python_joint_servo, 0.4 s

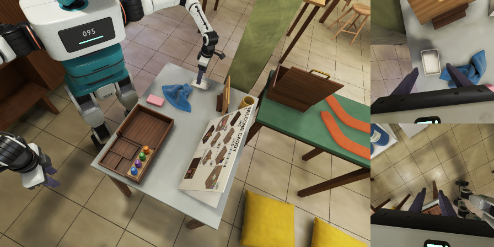R joints 104 57 -107 88 -82 86 -53, 499 -361 173, -1 0 -100, -99 14 1, 42. L joints 110 96 -122 109 84 -80 46, 328 501 81, 0 0 -100, 53 -85 0, 94. Torso joints 387. Base. Camera 897 -152 935, -36 37 -86, 59 80 10
right.servo_j([1.823, 0.994, -1.868, 1.535, -1.430, 1.500, -0.919])
right.gripper.move(0.042)
left.servo_j([1.928, 1.682, -2.132, 1.898, 1.468, -1.390, 0.795])
left.gripper.move(0.094)
torso.move(0.387)
base.move(0.000, 0.000, 0.000)

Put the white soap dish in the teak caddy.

left.servo_j([1.900, 1.671, -2.154, 1.880, 1.461, -1.339, 0.800])
